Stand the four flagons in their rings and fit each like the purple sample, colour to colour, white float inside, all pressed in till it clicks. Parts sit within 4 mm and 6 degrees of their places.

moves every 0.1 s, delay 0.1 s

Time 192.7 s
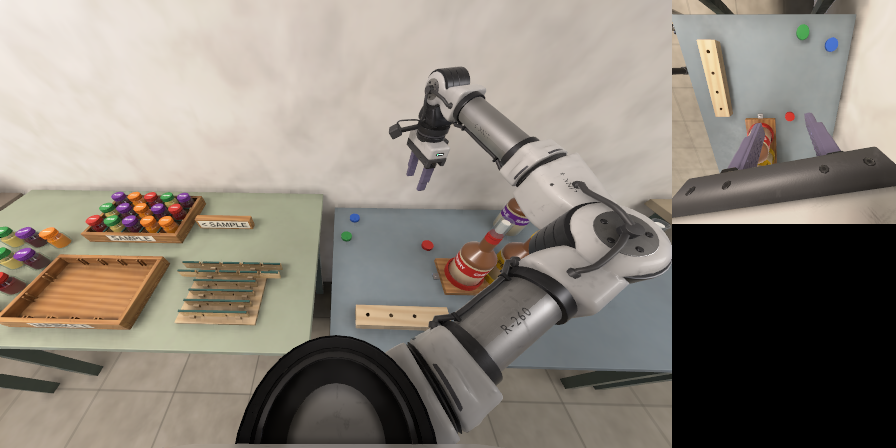C548 R555597376500600500479500598056e576556290 E500548

R533543506500500500503
R525548504
R521551503
R518552503
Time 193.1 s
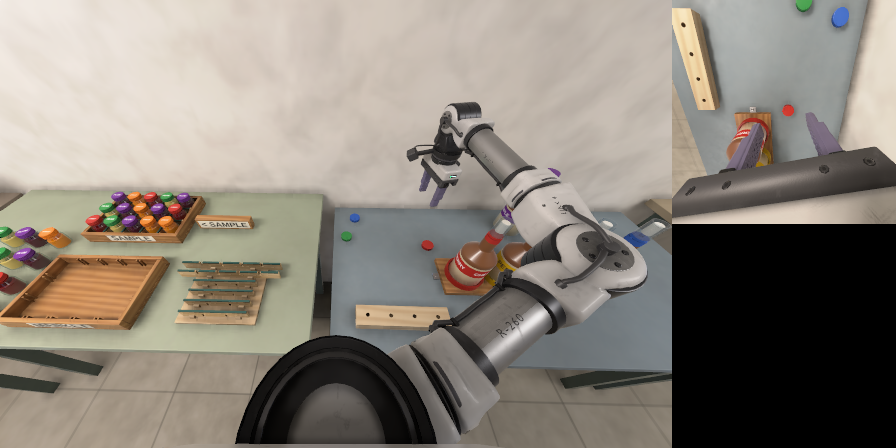C548 R568615379499600500479500598059e578565289 E500548

R516553503
R514553502
R515553502
R517552503
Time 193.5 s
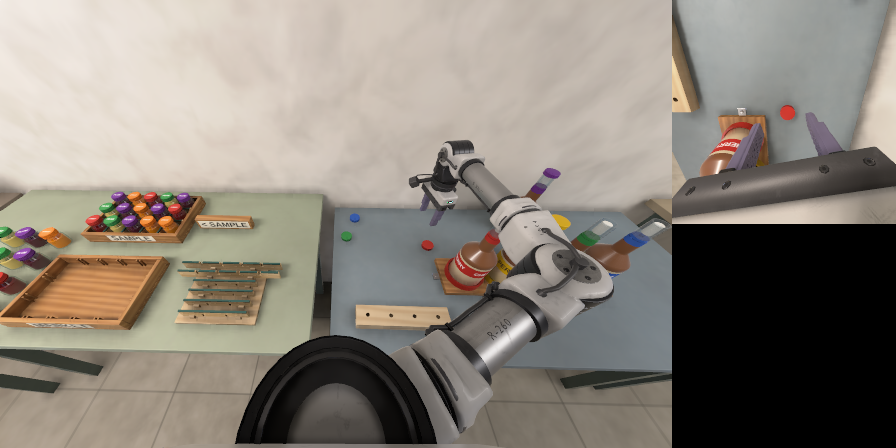C548 R575638380499600500479500598059e579576289 E500548

R519551503
R519551503
R516550503500500499500
R510542502
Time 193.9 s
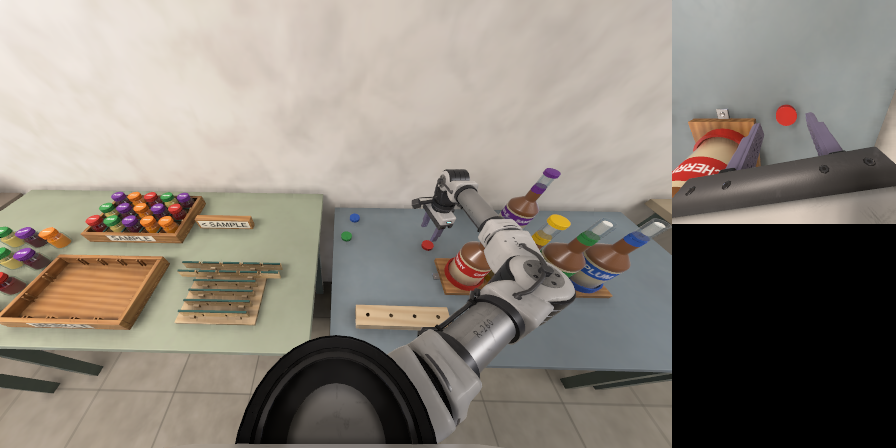C548 R583660381499600500479500598059e577587291 E500548

R505530501
R501516500
hold
hold
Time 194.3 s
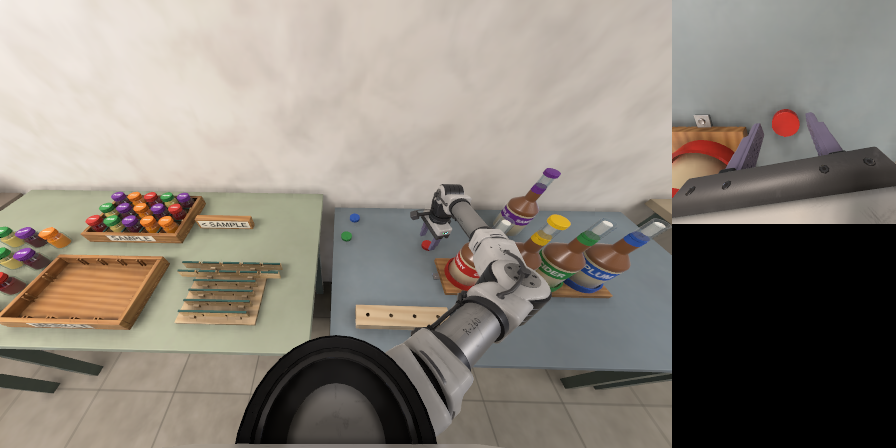C548 R585671382500600500479500598059e575594293 E500548

hold
hold
R506503501
R511507502
R508512502
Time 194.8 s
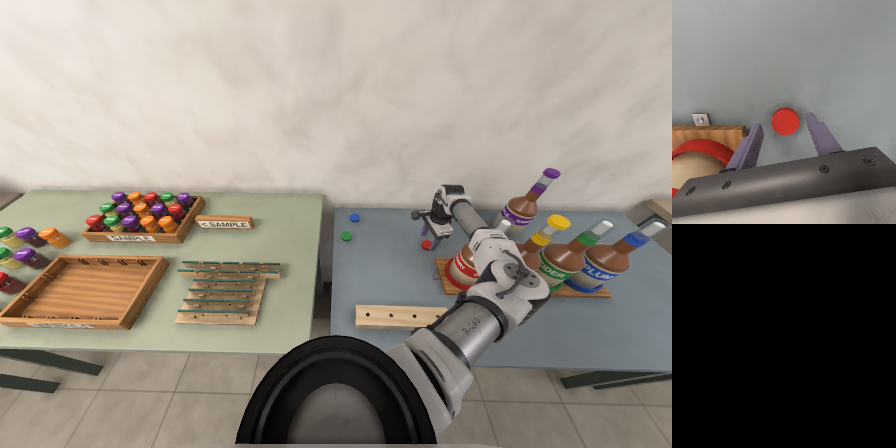C548 R587672382500600500479500598059e574594294 E500548

R503514501
R500513500
R500510500
R500506500
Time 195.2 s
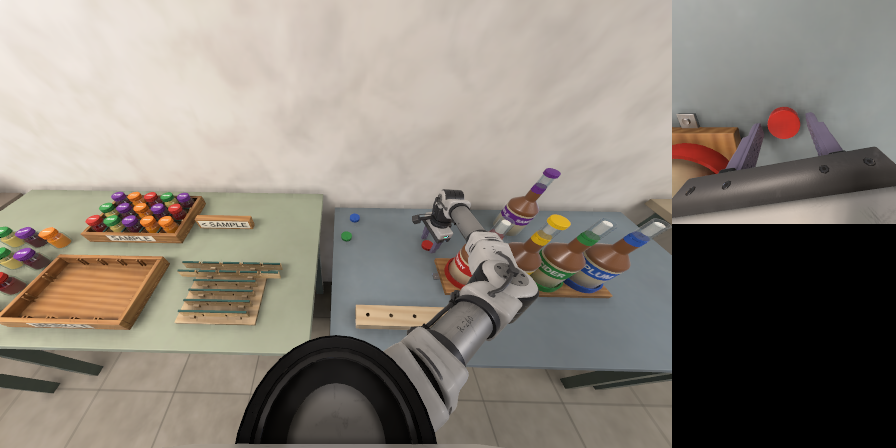C548 R588677382500600500479500598059e573597295 E500548

hold
hold
R500500500500500500472
hold
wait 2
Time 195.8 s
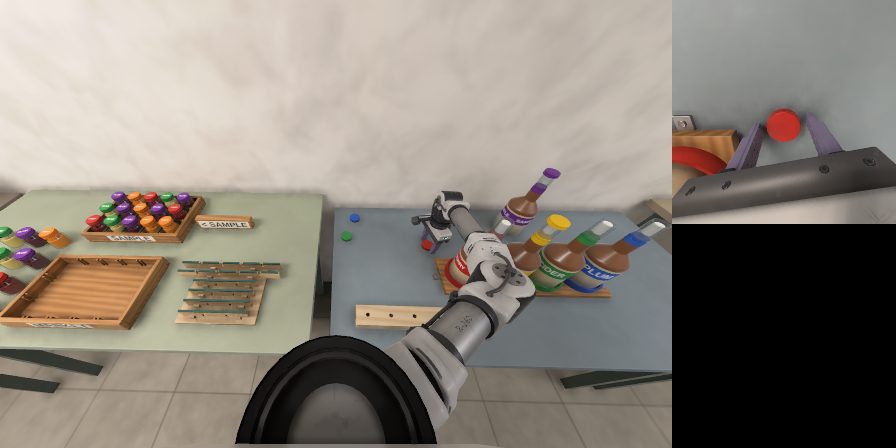C548 R588678382500600500479500598059e572597296 E500548

hold
hold
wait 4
R500500499
hold
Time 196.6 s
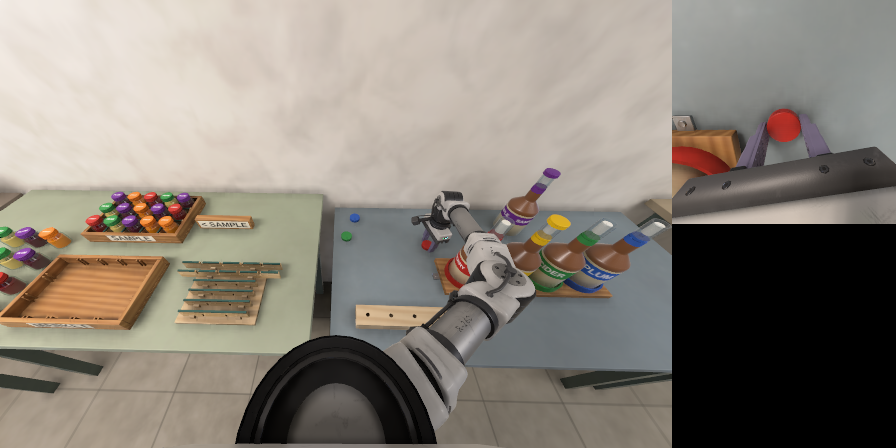C548 R588678382500600500479500598043e572597296 E500548

hold
hold
R500486500
R500471500
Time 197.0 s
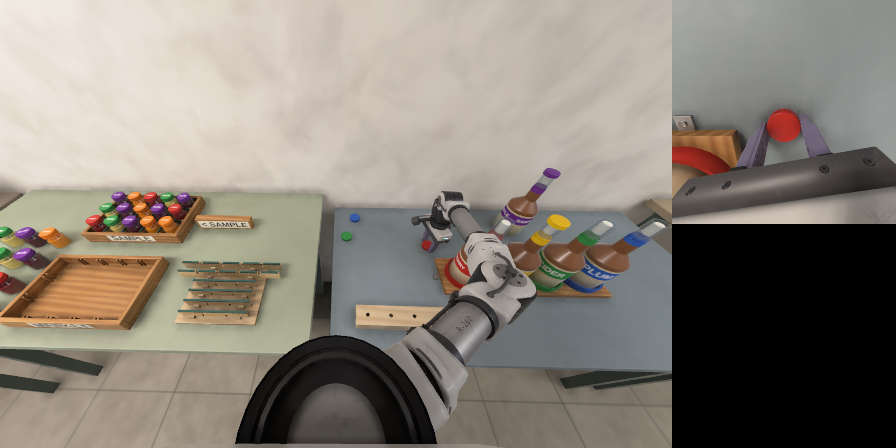C548 R588678382500600500479500598043e573597295 E500548

R502456498
R502448496
R505444491
R507445487e511477483
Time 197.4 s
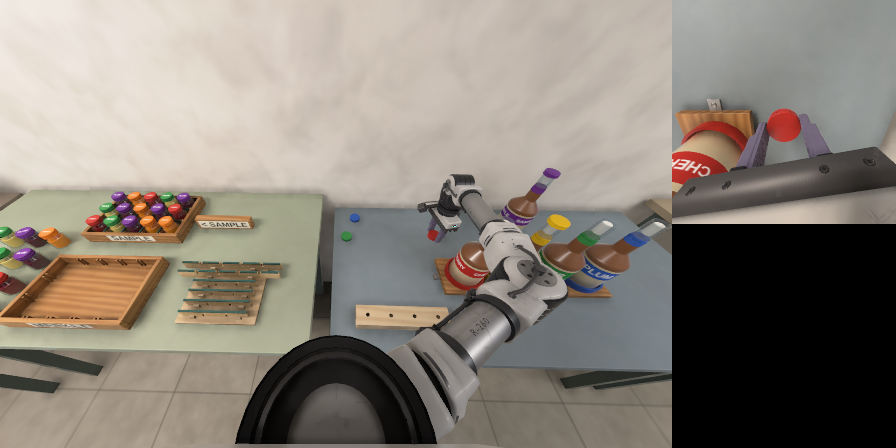C548 R589658381500600501479500598043e576589292 E500548

R509446485e511476482
R509446485
R508446485
R507444486
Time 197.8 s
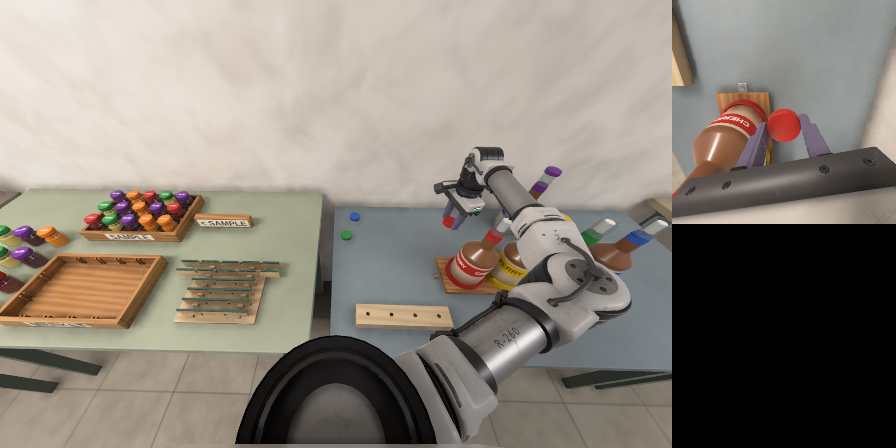C548 R592633374500600500479500598043e581576285 E500548

R509446484
R510447483
R513450478
R515454473
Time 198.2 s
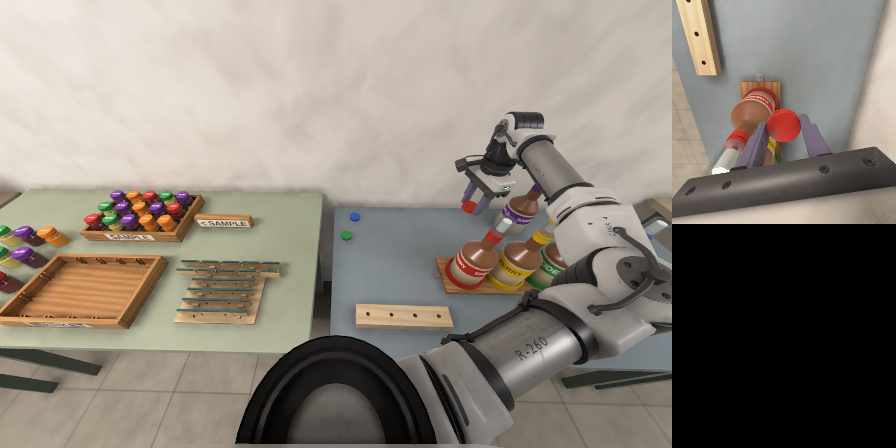C548 R596611367500600500479500598043e582564279 E500548

R520465466
R523478461
R521496465
R514508476
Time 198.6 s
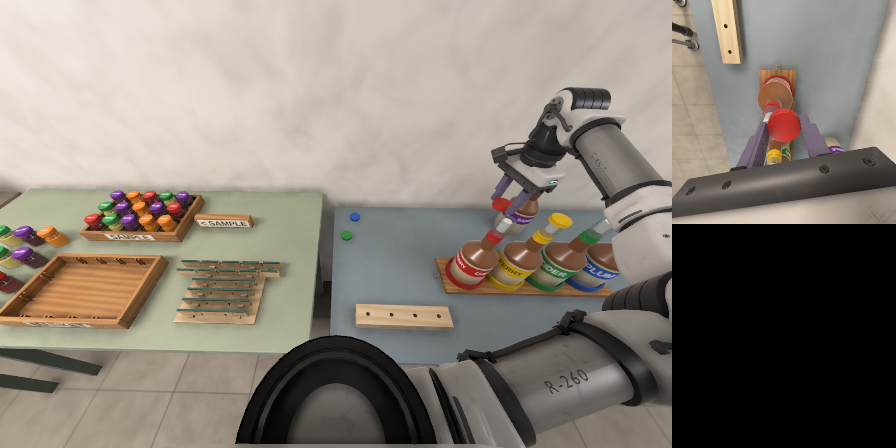C548 R605598353500600500479500598043e584557267 E500548

R507509488
R503504496
hold
hold
R501504501
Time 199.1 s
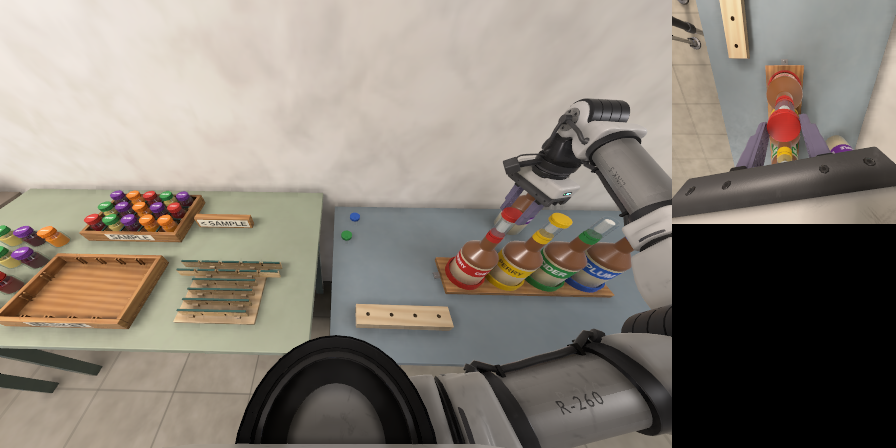C548 R608600348500600500479500598043e586558261 E500548

R502509501
R501511500
R500511500
R500511500501500500500
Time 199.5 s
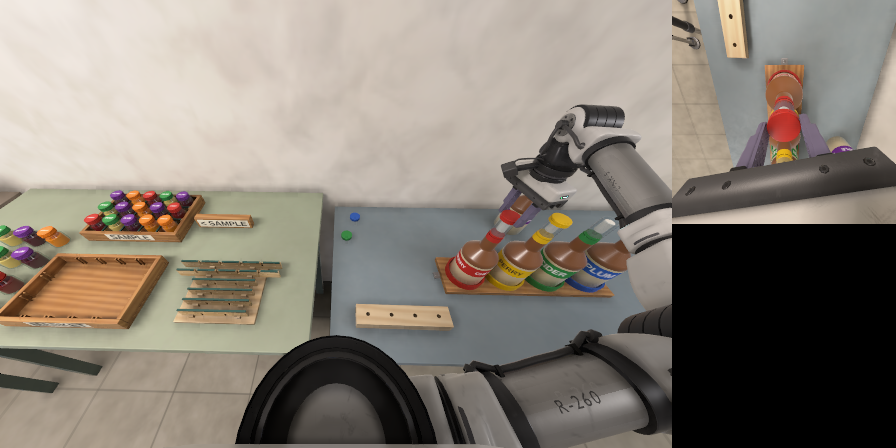C548 R608603348500600500479500598043e586559261 E500548

R500513500
R500516500
R500520500
R500521500
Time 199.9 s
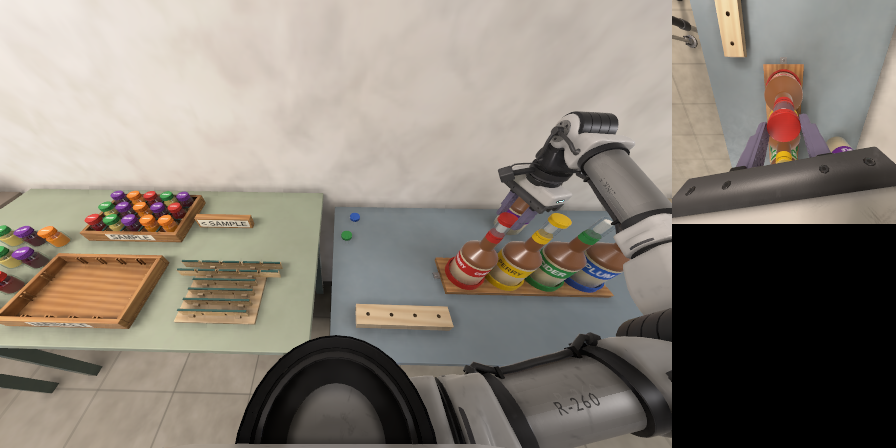C548 R608605349501600501479499598043e587561261 E500548

hold
hold
hold
R500510500
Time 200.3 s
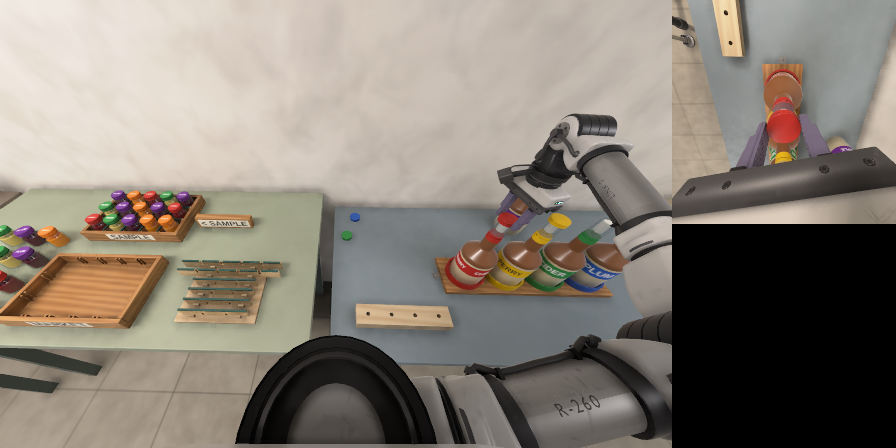C548 R609606349501600502479498598043e587561261 E500548

R500502500498500502514
R500500499
R500500499
R500499499500500500500
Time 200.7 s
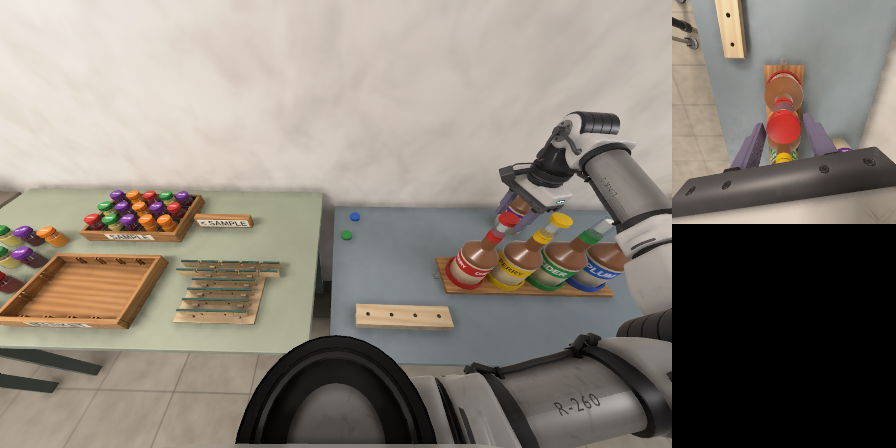C548 R608606348499600501479499598057e586560260 E500548

hold
hold
E498500
E481500
E455500
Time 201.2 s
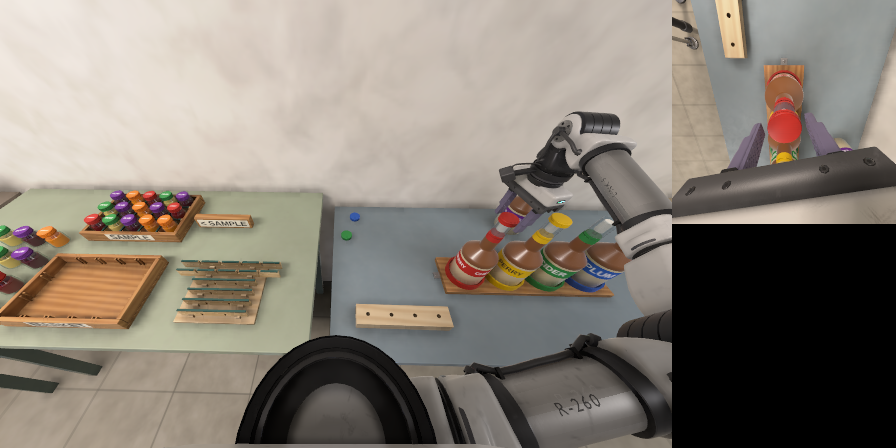C548 R608606348500600501479499598057e586560261 E500548

E430500
E424500
E441500
hold
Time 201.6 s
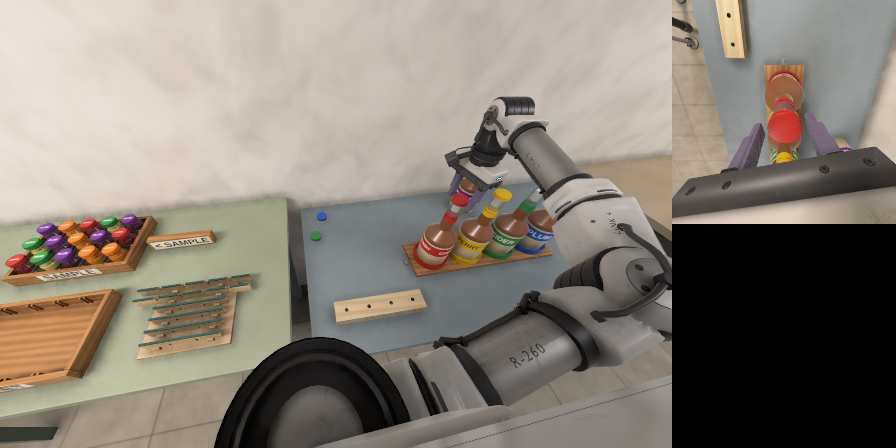C548 R578605370499600500457499590057e577560280 E487548

hold
hold
hold
hold
